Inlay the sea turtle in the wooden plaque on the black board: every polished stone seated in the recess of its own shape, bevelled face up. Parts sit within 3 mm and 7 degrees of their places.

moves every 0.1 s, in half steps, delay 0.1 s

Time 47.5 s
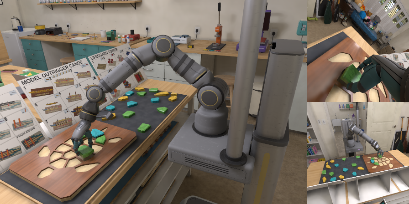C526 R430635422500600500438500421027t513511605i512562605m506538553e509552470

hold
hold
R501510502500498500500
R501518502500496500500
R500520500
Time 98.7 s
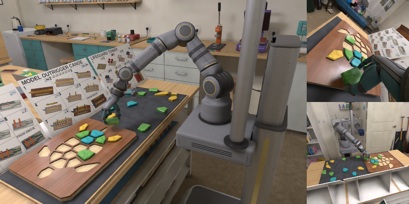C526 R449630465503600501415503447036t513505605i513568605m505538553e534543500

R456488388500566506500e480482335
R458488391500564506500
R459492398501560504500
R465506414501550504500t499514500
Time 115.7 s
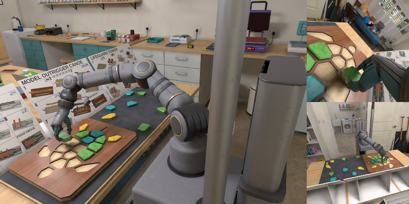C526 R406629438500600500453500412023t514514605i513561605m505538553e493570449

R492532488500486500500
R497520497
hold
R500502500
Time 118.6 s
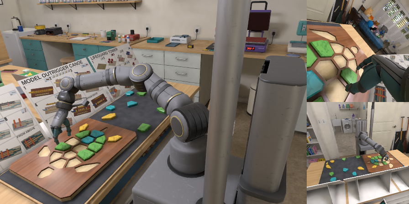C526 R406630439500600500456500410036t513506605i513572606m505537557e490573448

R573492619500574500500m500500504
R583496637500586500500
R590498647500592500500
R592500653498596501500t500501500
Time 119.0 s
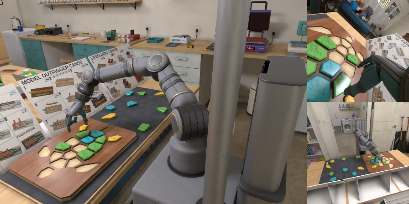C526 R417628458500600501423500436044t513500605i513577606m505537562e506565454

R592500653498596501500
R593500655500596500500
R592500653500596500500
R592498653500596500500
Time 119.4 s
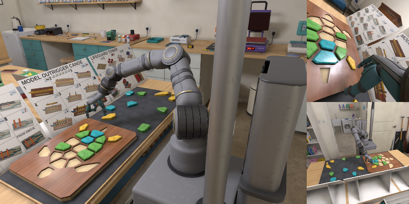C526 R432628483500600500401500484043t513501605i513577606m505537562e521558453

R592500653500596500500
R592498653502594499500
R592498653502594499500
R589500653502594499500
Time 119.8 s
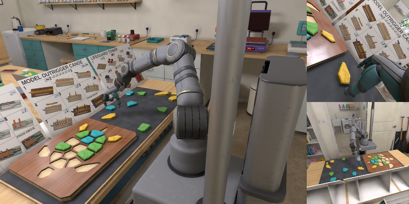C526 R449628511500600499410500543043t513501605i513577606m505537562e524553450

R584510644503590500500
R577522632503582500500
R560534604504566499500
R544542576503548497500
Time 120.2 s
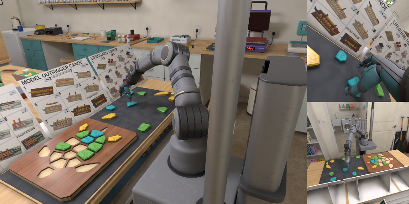C526 R461631530499600499436500577043t513501605i513577606m505537562e520554450

R522542544502528499500
R511536522502514499500
R502524509
hold
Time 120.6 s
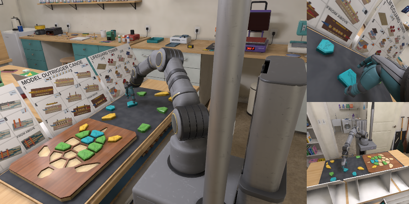C526 R465637538499600500449500586043t513501605i513577606m505537562e515559453

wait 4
R499500498
hold
R499500498
R499500498
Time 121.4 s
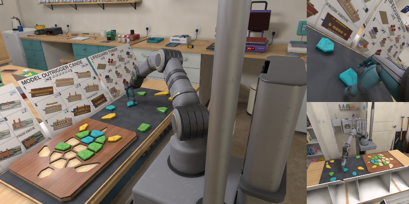C526 R465638538500600500450500586043t513501605i513577606m505537562e514560453

hold
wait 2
R499516498t500503500i500496500
R499530498500498500500
R500530500t500503500
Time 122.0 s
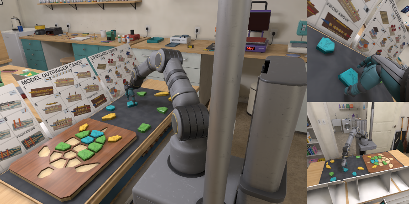C526 R465639538500600500450500586041t513502605i513575606m505537562e514560453

Rt500503500i500496500
Ri500496500
Rt500503500i500496500
Ri500496500
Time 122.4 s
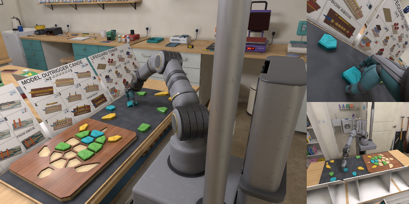C526 R465642538500600500449500586035t513506605i513570606m505537562e514562454

Rt500503500i500496500
Rt500503500i500495500
Rt500503500i499500500
Rt500503500i500501500
Rt500504500
Rt500502500i500495500
Rt501507499i501489498m500500498
Rt501512498i501485497m500500497
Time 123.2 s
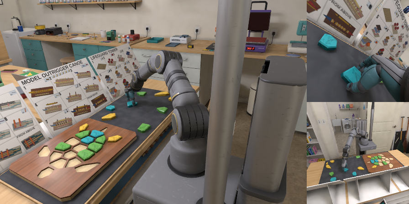C526 R465642538500600500449500586029t513510605i513567606m505537562e514562454

Rt501513498i501487498
R499488498t501516498i501487498m500500497
R497470497
R492450488500504500500m500500497e504472483
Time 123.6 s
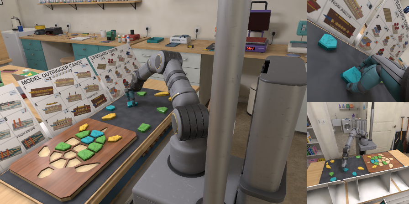C526 R465642538500600500449500586027t513511604i513564605m505537559e514562454

R487440472500506500500e498454470
R476438447499512498500
R465444422499518498500m500500498
R453456396499526498500
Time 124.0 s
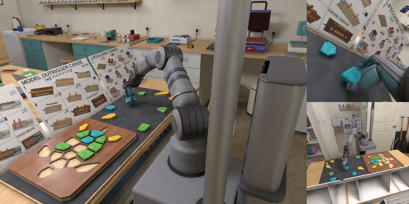C526 R463633533500600500452500588027t513511604i512565605m505537556e512552447

R444472374500530500500
R438484358500534500500t500514498i502486498m500501498
R436492352500536500500
R435496350500536500500
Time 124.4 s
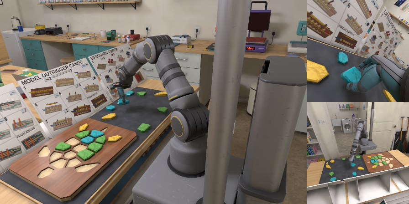C526 R454629513500600500467500594027t513511604i513565605m505537554e500542429

R435496350500536500500
R433498349500536500500e461486399
R433498349500538500500
R432498350500538500500
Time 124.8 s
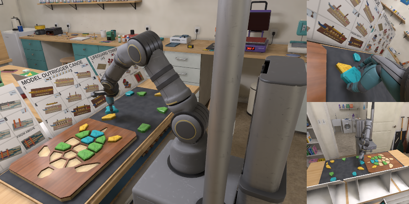C526 R444628492500600500484500599027t512511604i513565606m505538553e494539416

R432500350502536499500
R433500349500536497500
R433500349500536497500
R433500349499536498500
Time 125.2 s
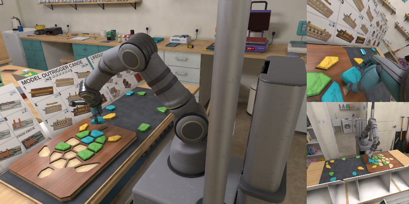C526 R433628467500600500504500600027t512511604i513565606m505538553e490539403

R432500347500536500500
R432500347500536500500
R433500349500534500500
R436500355499534498500
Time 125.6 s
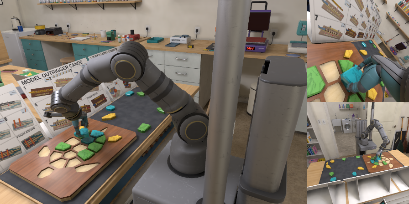C526 R422628443500600501525499597027t512511604i513565606m505538553e484543394

R441500364497532500500
R451508384497528500500t502514498
R461522412498520501500
R476532441500512500500
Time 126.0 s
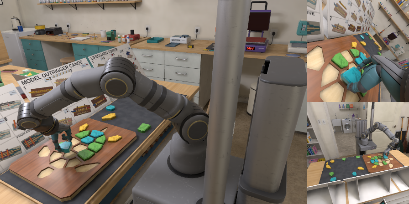C526 R412629418500600500544500590027t513511604i513565606m505538553e475555386

R487534469500508500500
R495526488
R497516497
hold
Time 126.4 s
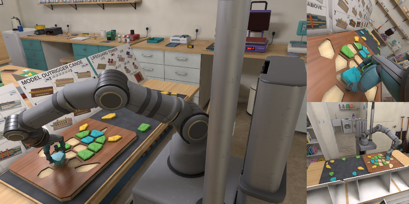C526 R409634413500600500548500588027t513511604i513565606m505538553e472559385

hold
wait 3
R503498503
hold
R504496505
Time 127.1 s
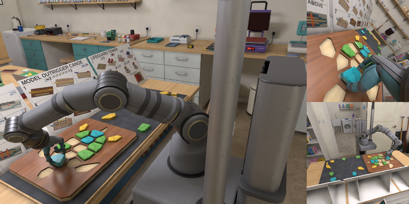C526 R409635413500600500548500588027t513511604i513565606m505538553e472559385

hold
hold
R500498503
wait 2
R500510503
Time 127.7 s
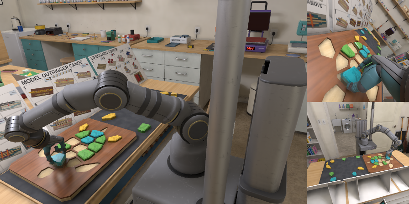C526 R409634413500600500548500588027t513511604i513565606m505538553e472559385

R498518504
R500520506
R501516504
R500508503500498500500
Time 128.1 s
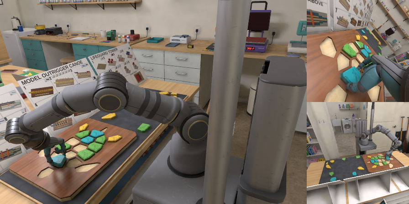C526 R409637413500600500548500588027t513511604i513565606m505538553e472560385

R497504503
R497502500500500500500
R500500497500504500500
R503500500
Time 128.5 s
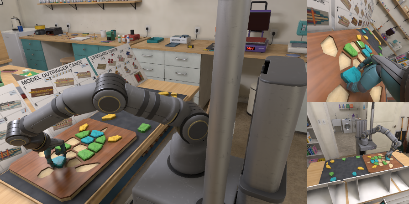C526 R409638413500600500547500588027t513511604i513565606m505538553e471561385

R503500503500502500500
hold
hold
hold
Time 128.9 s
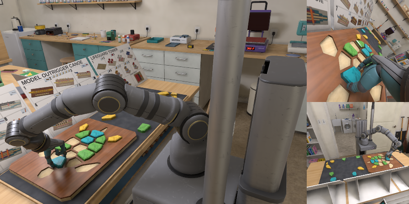C526 R409638413500600500548499587027t513511604i513565606m505538553e471561385

hold
R501498502t500507499i500493499
Rt500501500i500499500
R501496502t500499500i500501500
R501490502t500499500i500502500
R503474503t500498500i500502500
R505458506t500497500i500502500
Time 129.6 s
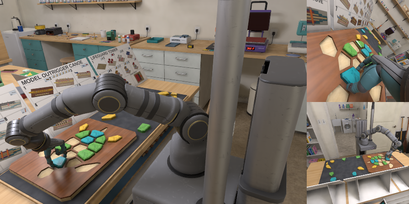C526 R409637413500600500548499588030t513510604i513567606m505538553e471561385

R516448518t500492500i500508500m500499503
R531450534t500492500i500510500m500499506
R554464557498502501500m500499506
R574480576500504500500m500500505
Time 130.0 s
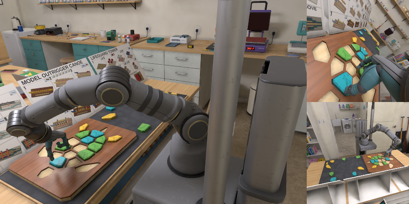C526 R412630416500600500548500588042t513502605i513576606m505536557e474556386

R595492598m500500504
R609496612500506500500
R617498621499506498500
R623498624499506498500
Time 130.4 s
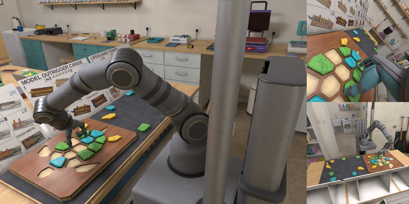C526 R427628432499600500551500586044t513500604i513578606m505536562e482546390

R623500624499506498500
R623500624500506500500
R623500624500506500500
R623500624502508499500
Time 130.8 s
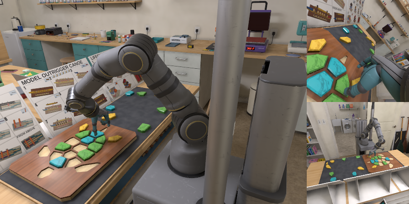C526 R446628452500600500553501585044t513500604i513578606m505536562e491538396

R623500624
R623500624502506499500
R623498624500506500500
R623498624500508500500
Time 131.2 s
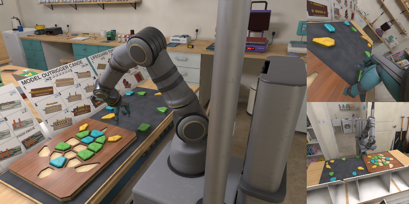C526 R468628474500600500557500582044t513500604i513578606m505536562e497535404

R623498624
R623500624502506499500
R623500624502506499500
R620502624502506499500
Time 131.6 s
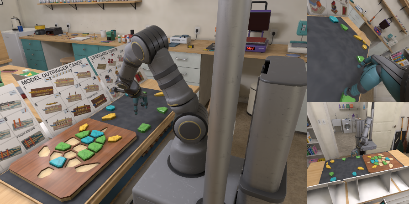C526 R485628492500600499559501581044t513500604i513578606m505536562e498535410

R613512616500506500500
R603524607501506502500
R583538584
R559544563
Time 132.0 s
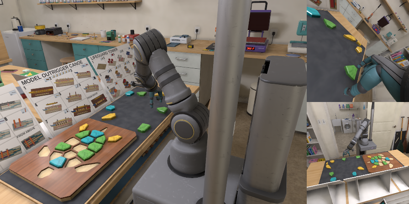C526 R503631510500600499562501578044t513500604i513578606m505536562e498539422

R535542538
R517536520
hold
hold
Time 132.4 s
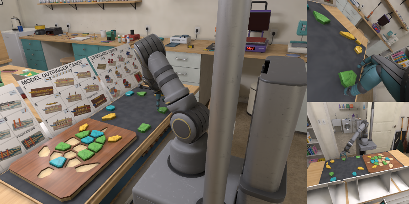C526 R510637517500600499563501578044t513500604i513578606m505536562e497544431

hold
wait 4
R499500498
hold
hold
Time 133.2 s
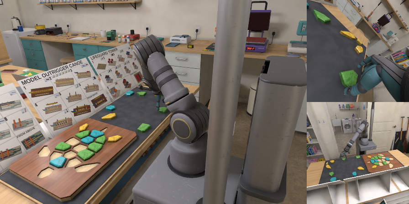C526 R510638517500600500563500578044t513500604i513578606m505536562e497545431

hold
R500518500500502500500t500503500i500498500
R499532498t500505500i500496500
R497532500t500505500
Rt500505500i500496500
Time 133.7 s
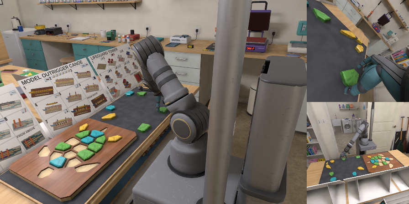C526 R509641516500600500563500578040t513504604i513575606m505536562e495547432

R500506500i500496500
R500500500t500504500i500496500
Rt500503500i500496500
Rt500504500i500496500
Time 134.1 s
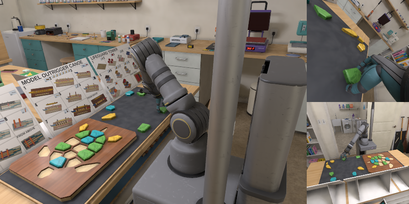C526 R509643516499600500563500578034t513508604i513571606m505536562e495547433

Rt500504500i500496500
Rt500504500i500501500
Rt500501500i500498500
Rt500506499i500493499m500500499
Rt501511499i501487498m500500497
Rt501513499i501486498
Rt501515498i501485498m500500497
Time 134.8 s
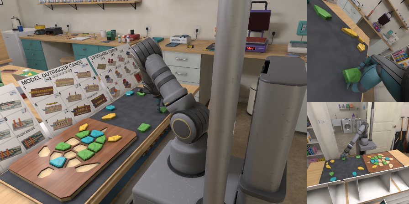C526 R509642516499600500563500578027t513512604i513567605m505536560e495547432

Rm500500497
R500488500
R499470498m500500497
R488452492499496498500
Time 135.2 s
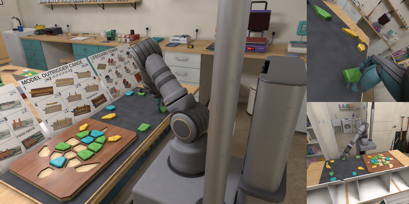C526 R509642516499600500563500578027t513512604i513566605m505537557e495547432

R472440482500492500500
R452440465500484500500t500514498m500500498e521456451
R431444444500476500500e522452436
R414458421500468500500e523454425
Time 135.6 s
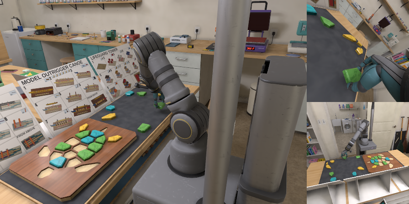C526 R504633513500600500559500581027t513512604i513566605m505537554e497542427

R400474402500462500500m500501499e522458421
R392488387499458498500e526464423
R390496381499456498500
R392498377499454498500
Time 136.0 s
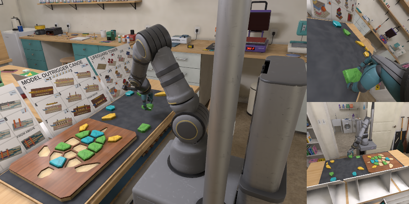C526 R489628497500600500541500591027t512512604i513566605m505537553e501535415

R395500374500454500500
R399500373498454501500
R400500372498454501500
R400500372498454501500
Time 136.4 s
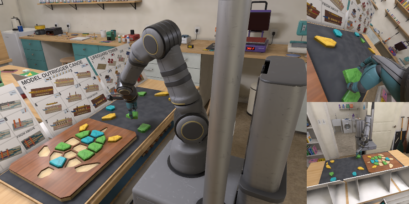C526 R470628474500600501513499599027t512512604i513566605m505538553e508530404

R403500372497454500500
R403500372499454498500
R403500372499456498500
R403500372500456500500
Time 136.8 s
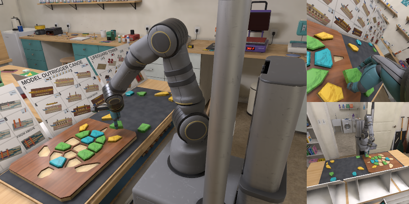C526 R456628456501600500490500600027t512512604i513566605m505538553e511529401

R400500372498454501500
R400500372498454501500
R399498373498454501500
R403500378498456501500
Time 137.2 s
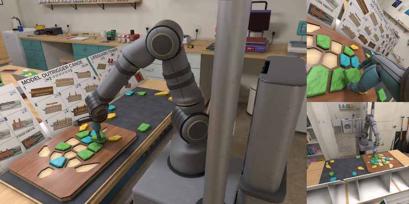C526 R440628435500600501466499594027t512512604i513566605m505538553e508530397

R408500387498458501500
R422508403497464500500
R442522426497472500500
R461532452500482500500
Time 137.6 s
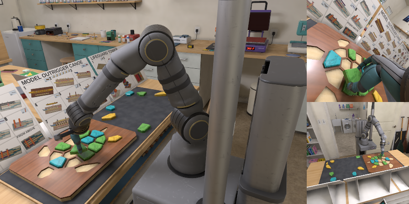C526 R425629418500600500446500584027t512512604i513566605m505538553e503532393

R478534474
R491526489
R497516497498498501500
hold
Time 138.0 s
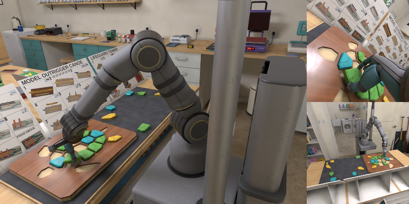C526 R421634413500600501441500581027t512512604i513566605m505538553e497535390

hold
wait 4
R500498503
R501498504
hold
